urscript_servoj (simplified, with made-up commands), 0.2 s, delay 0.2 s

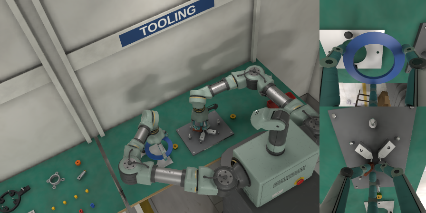R joints 93 1 -97 84 -118 101 87, 479 76 56, 0 0 -100, -81 58 0, 12, tips 0 -15 147, 12 7 146, -12 7 147. L joints 102 58 -105 106 -116 101 -44, 471 331 80, 0 0 -100, 50 -87 0, 138, tips 0 80 147, 65 -36 148, -66 -36 148. Torso joints 283. Base. Camera -482 547 1535, 62 -18 -76, -45 -88 -16
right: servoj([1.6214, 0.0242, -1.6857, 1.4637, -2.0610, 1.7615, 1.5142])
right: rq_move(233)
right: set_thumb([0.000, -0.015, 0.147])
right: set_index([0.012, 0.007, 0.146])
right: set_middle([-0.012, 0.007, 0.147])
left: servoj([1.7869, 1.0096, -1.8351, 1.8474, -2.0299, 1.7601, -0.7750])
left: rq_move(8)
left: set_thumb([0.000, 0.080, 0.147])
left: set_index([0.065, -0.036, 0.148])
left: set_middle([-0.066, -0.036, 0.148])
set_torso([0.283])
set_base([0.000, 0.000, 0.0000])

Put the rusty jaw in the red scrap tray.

right: servoj([1.5956, 0.0227, -1.6966, 1.4604, -2.0755, 1.7435, 1.5253])
right: rq_move(232)
right: set_index([0.012, 0.007, 0.147])
left: servoj([1.7884, 1.0113, -1.8348, 1.8506, -2.0300, 1.7615, -0.7740])
left: rq_move(35)
left: set_thumb([-0.002, 0.051, 0.152])
left: set_index([0.035, -0.015, 0.151])
left: set_middle([-0.030, -0.009, 0.150])
set_base([0.000, 0.000, 0.0003])
